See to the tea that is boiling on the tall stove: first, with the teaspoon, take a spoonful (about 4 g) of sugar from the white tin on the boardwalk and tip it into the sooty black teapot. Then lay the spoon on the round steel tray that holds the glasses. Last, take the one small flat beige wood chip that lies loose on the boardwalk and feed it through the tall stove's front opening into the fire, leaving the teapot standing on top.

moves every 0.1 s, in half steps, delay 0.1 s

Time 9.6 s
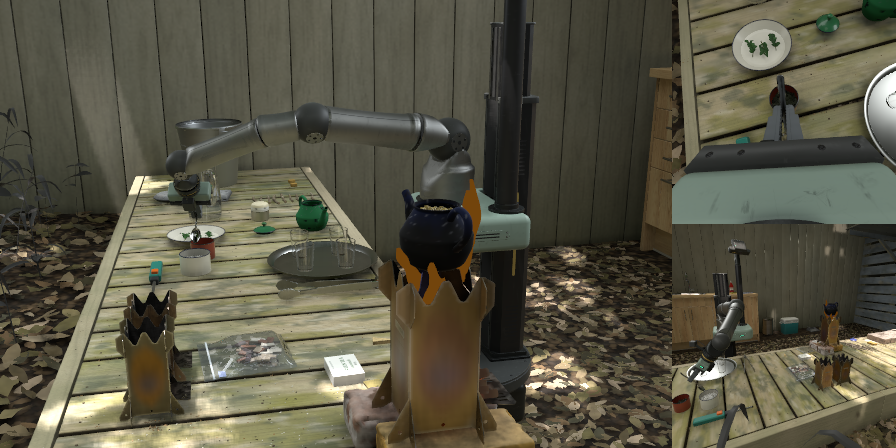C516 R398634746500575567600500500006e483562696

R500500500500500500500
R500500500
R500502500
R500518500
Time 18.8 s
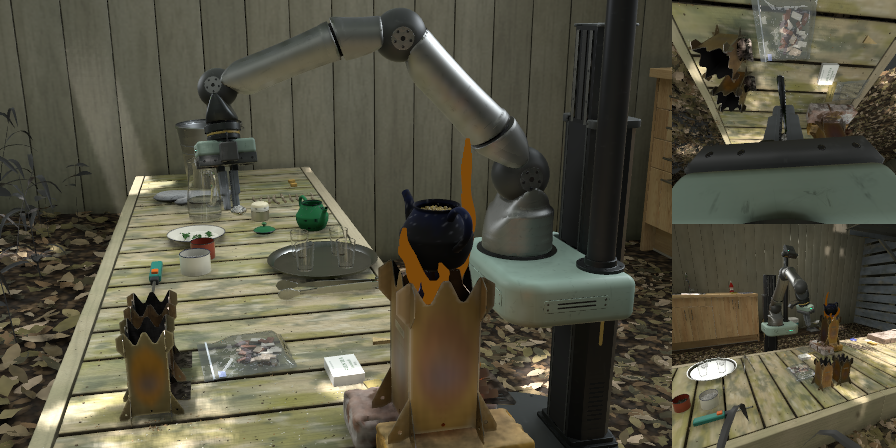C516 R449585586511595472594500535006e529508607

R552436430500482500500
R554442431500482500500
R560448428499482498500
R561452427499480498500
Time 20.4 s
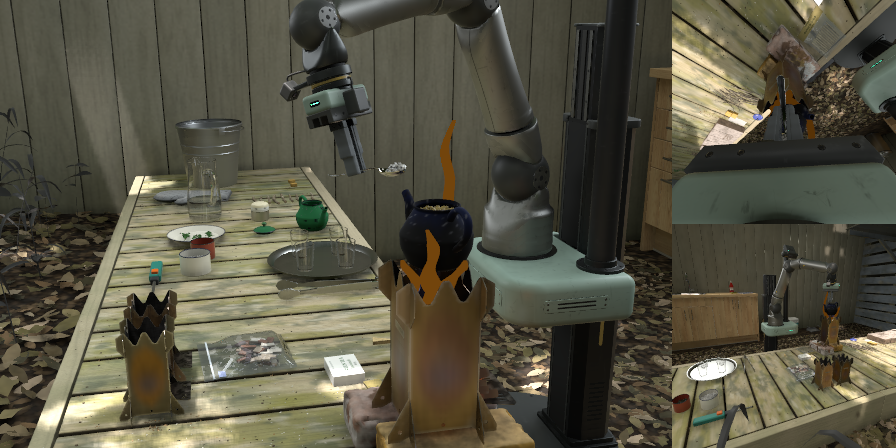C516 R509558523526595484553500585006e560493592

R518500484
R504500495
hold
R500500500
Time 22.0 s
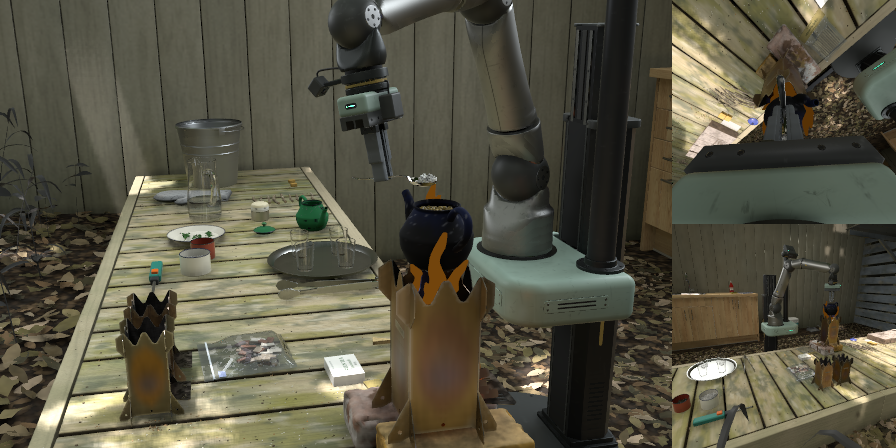C516 R517559518515599491550500586006e565492592

R505492497518500529500
R502490499518500529500
R504488498518500529500
R505488497518500531500
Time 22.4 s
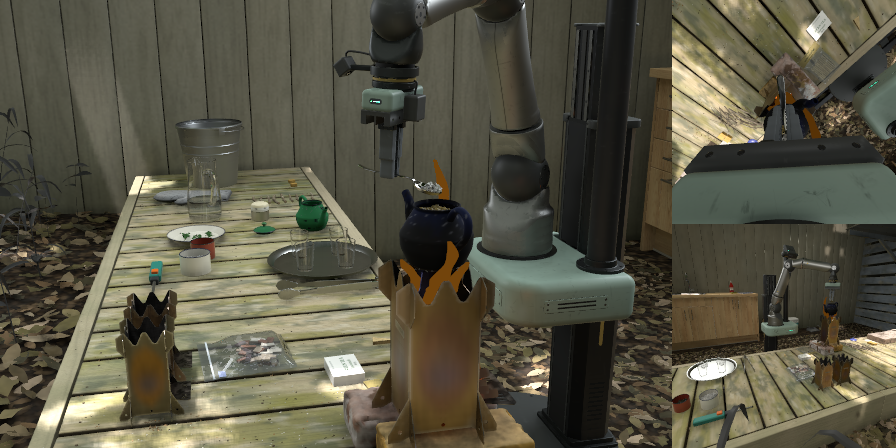C516 R518557517492600505550500586006e571490590

R505486497517500532500
R506486495516500530500
R508486494518500529500
R511488494518500529500
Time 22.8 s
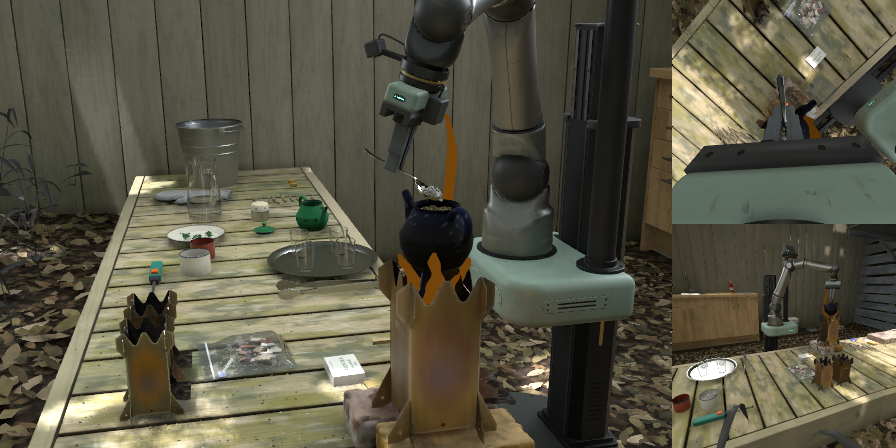C516 R519554516470594517550500586006e575490588

R511486494518500529500
R511486494518500529500
R511486492518500531500
R514486493518500531500
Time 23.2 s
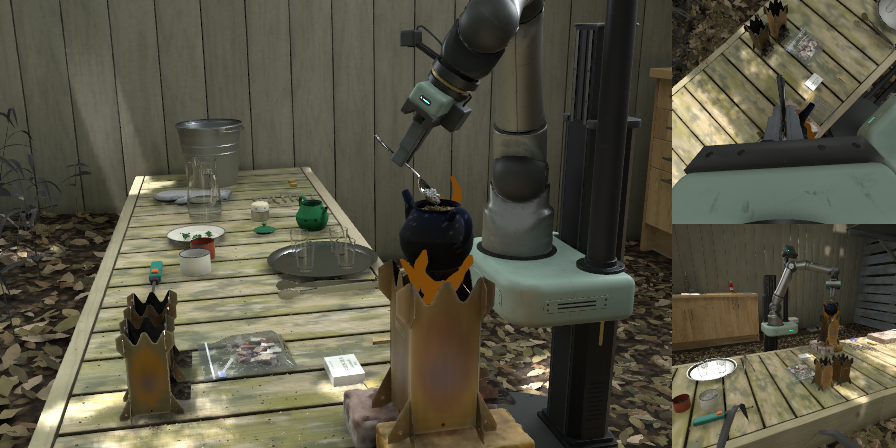C516 R522551515447579531550500586006e579492582

R515486490518500529500
R516488492518500529500
R516490492518500529500
R517488489516498530500
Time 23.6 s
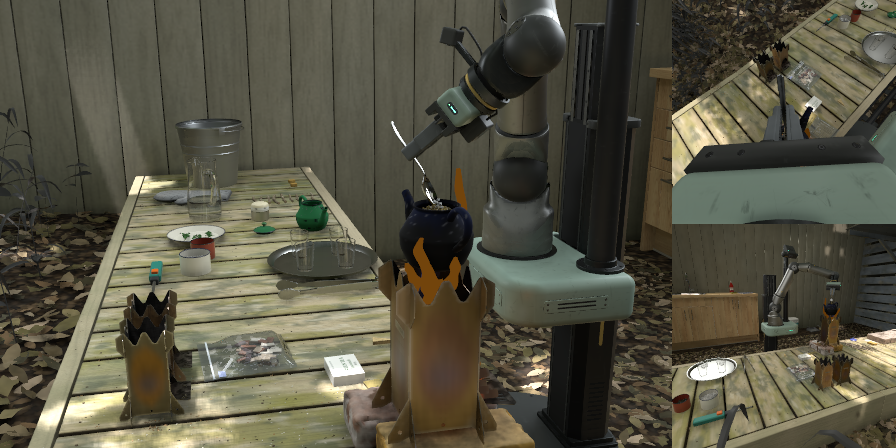C516 R525548513432561540550500586006e582494576

R517490489515498528500
R512492494513500520500
R507494496509502513500
R504496498
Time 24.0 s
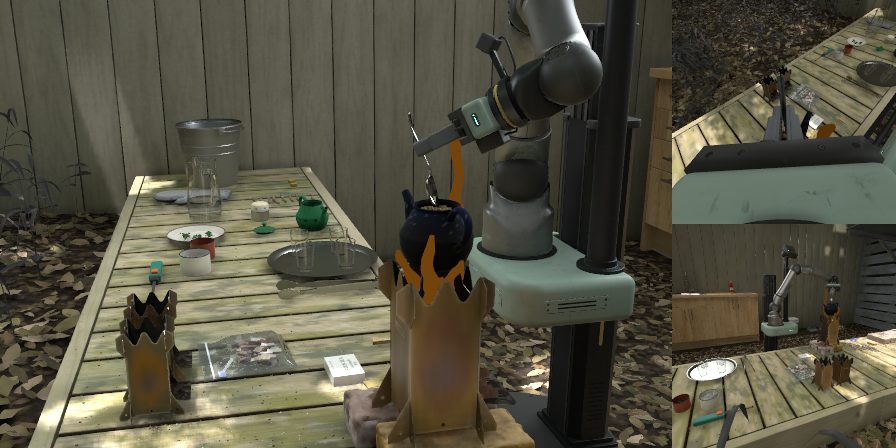C516 R528546511423545545550500586006e584496571

R502498499
R493486504497500495500
R485470510494500488500
R478454514489500483500
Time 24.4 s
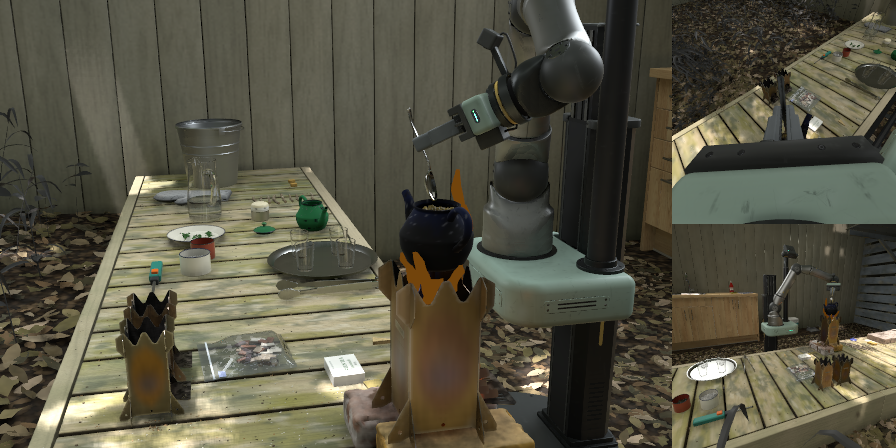C516 R527544511424547545550499586006e584496572

R473446514487500480500
R477454512491500482500
R485466510494498488500
R493482504
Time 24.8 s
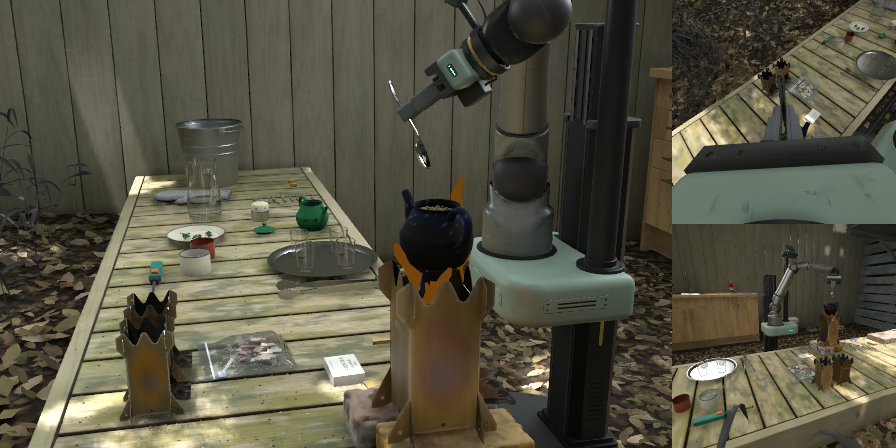C516 R522533514431560540550499586006e582493578

hold
hold
hold
R497510524498508496500
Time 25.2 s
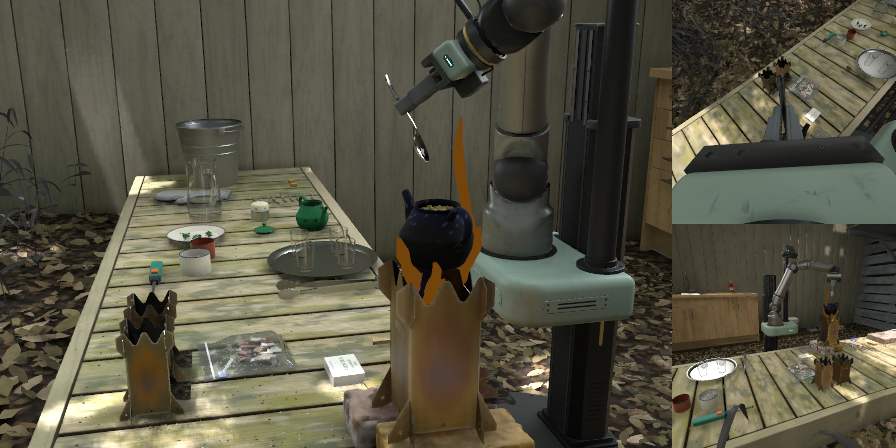C516 R522532514432561539550500587006e582492580

R494522548496516493500
R488532572494522492500
R486540586493526490500
R485544596492528489500
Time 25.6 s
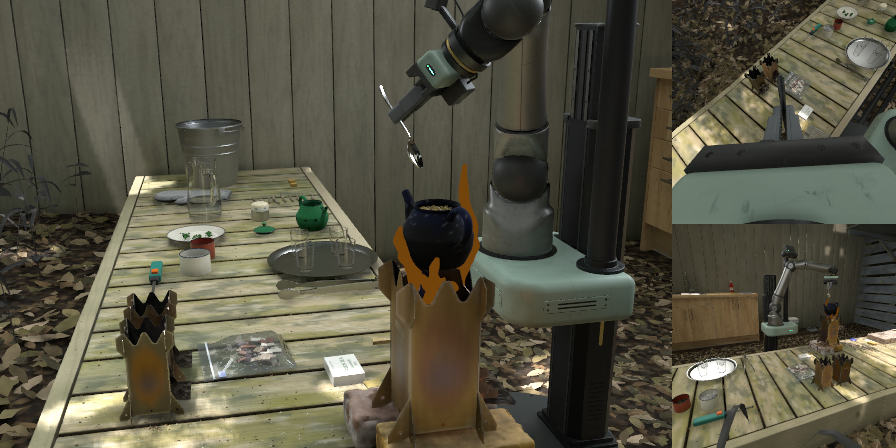C516 R520539529442567547562500578006e582489587

R487544597490528489500
R487544597491530491500
R486544598491530491500
R487546595490530489500
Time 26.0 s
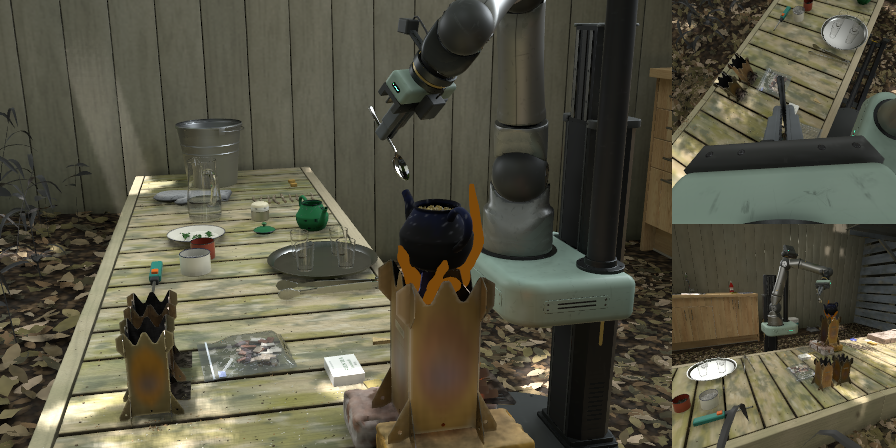C516 R516549551458574553578500562006e582486598

R487544595488530490500
R486544593487528493500
R487544595488528495500
R485544596488528495500
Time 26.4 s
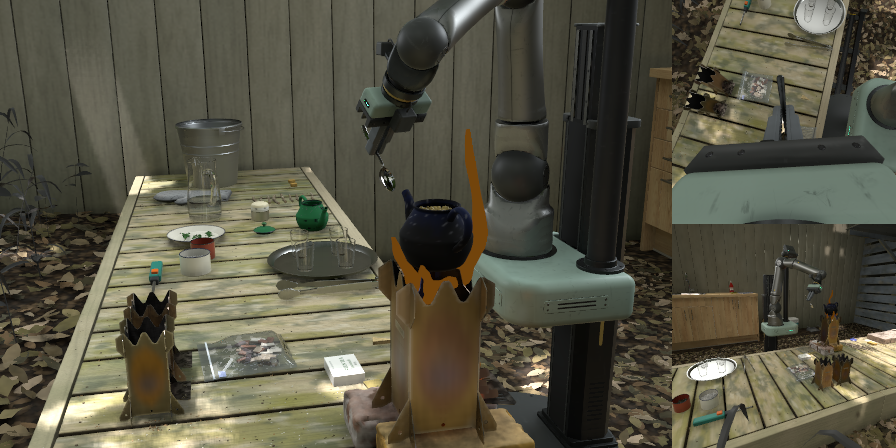C516 R514559572474581553590500543006e584485607

R484544594488528495500
R485542592488530495500
R485542592487530496500
R484544594487528498500
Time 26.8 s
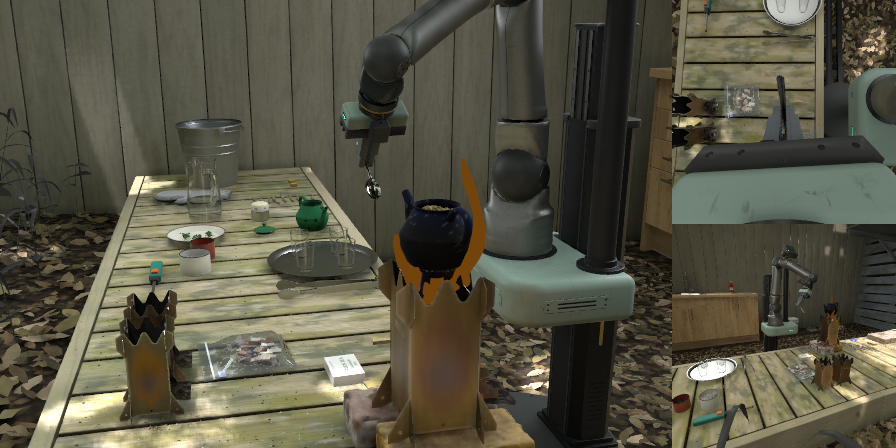C516 R510569593489586549598500522006e585484613

R486544593487528498500
R485544592487528498500
R485544592487528500500
R482542591488528502500
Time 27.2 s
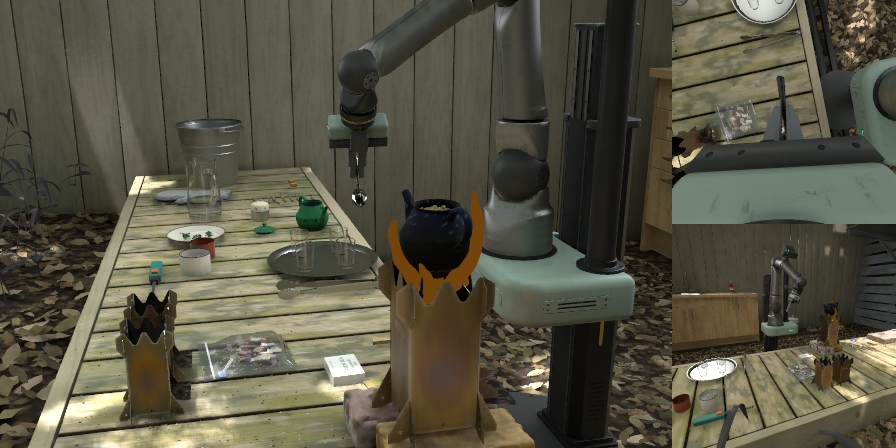C516 R507579613500591542600499500006e583484615

R482542591487530500500
R480544592488530502500
R480542592488528504500
R483542592487528505500
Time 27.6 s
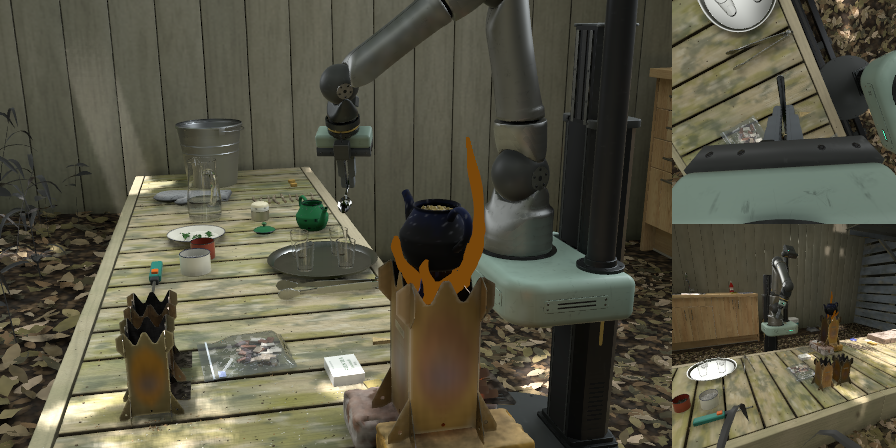C516 R503588634508595531598499478006e575485614

R483544592487528505500e443512489
R480544592488528504500e434518490
R479542590489528506500
R480542592488528506500
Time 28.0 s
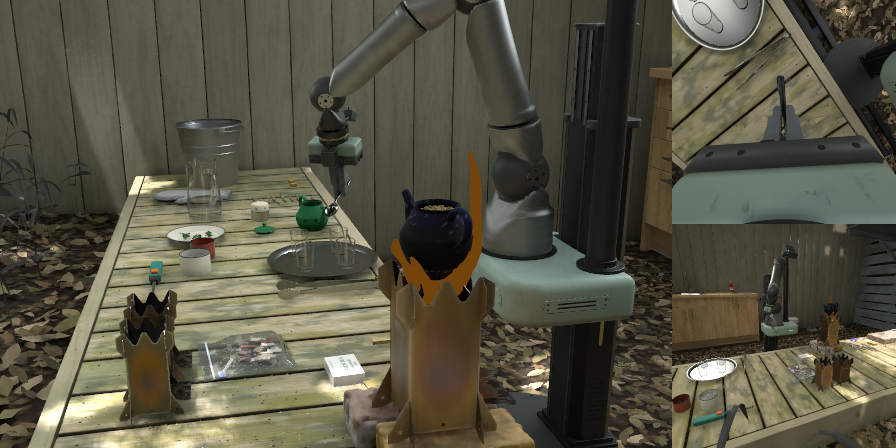C516 R499597651510597521591499460006e565488612

R480542592489528508500
R478544593490530507500
R478542593490530507500
R477542591489528510500
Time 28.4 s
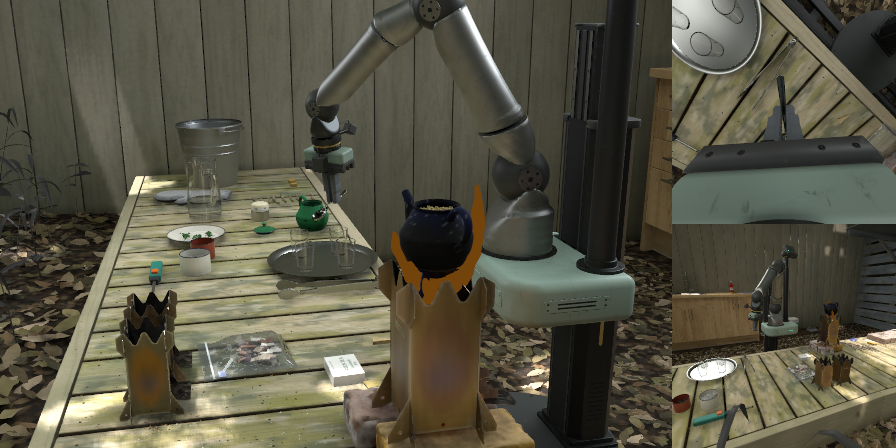C516 R495606672509599510580499440006e548495618

R477542591490528512500
R478542593492528511500
R478544593492528511500
R476542592492530511500
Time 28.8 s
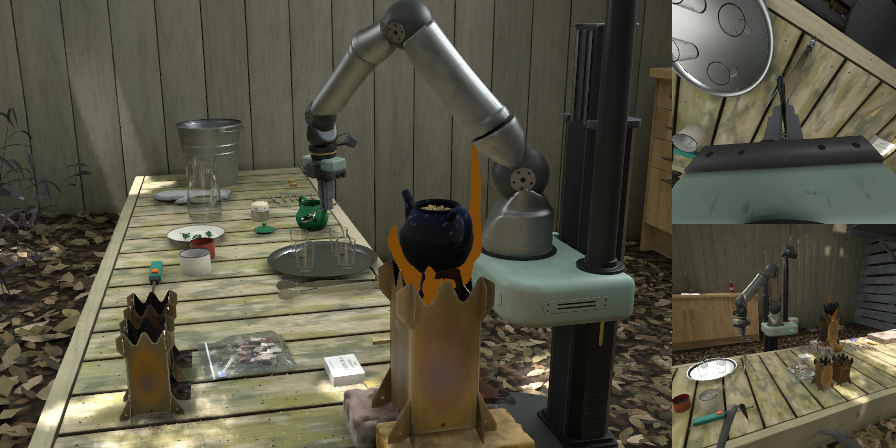C516 R490617695502600501563500422006e532507635

R476542592492530511500
R476542592493528513500
R477542593494528514500
R477542593496528513500
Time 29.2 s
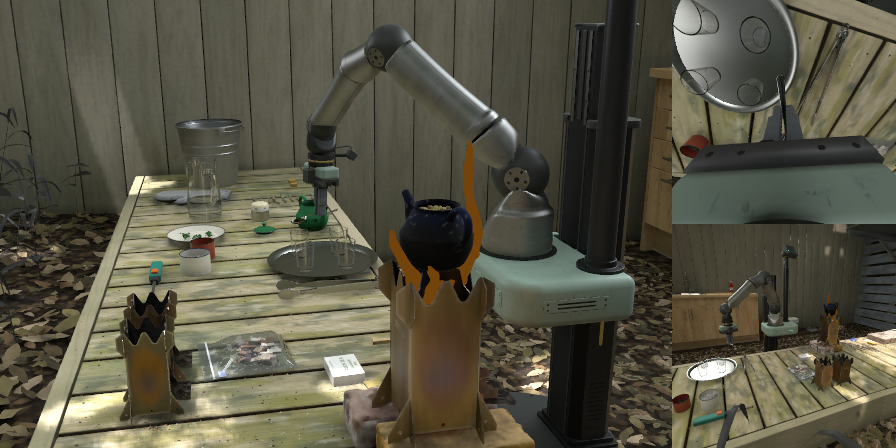C516 R484627716493600496544499410006e526519652

R477542593496530513500
R475540590496528513500
R476536585498526513500
R481528567498520510500
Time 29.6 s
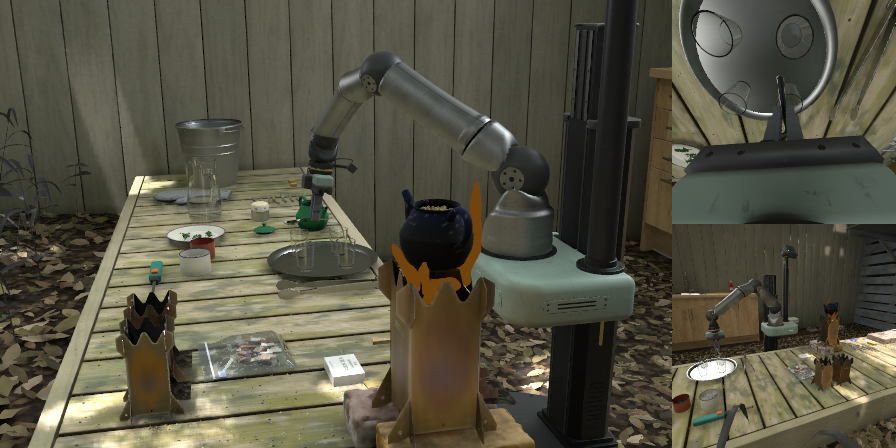C516 R480635734484599495527499404006e524531664

R487518545499514507500
R491508523500508504500
hold
hold
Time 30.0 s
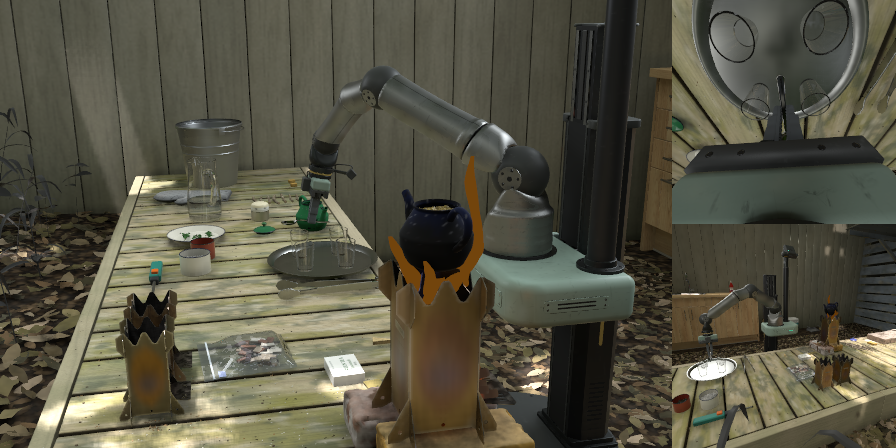C516 R478638743479598496518500402006e525539672

R499500498
hold
hold
hold
